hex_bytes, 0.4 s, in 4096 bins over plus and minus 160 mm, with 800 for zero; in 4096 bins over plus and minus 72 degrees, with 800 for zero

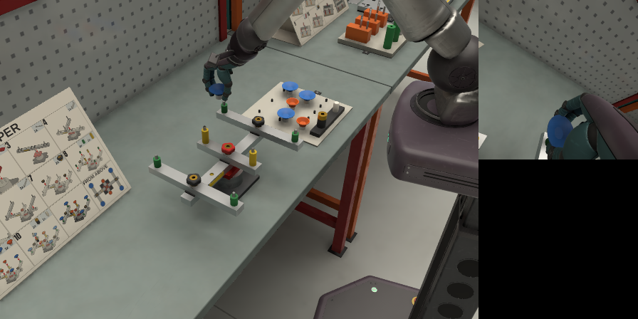R -58 728 1116, 1 100 0, -70 0 72, 23, tips 15 24 123, 24 66 125, 6 59 124, -10 43 56, -22 42 50. Base. Camera 909, 0 65 76, 100 0 0

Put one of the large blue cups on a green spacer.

C867627787FE7F674AEC0800800800800800800800800800800800800800800800800800800
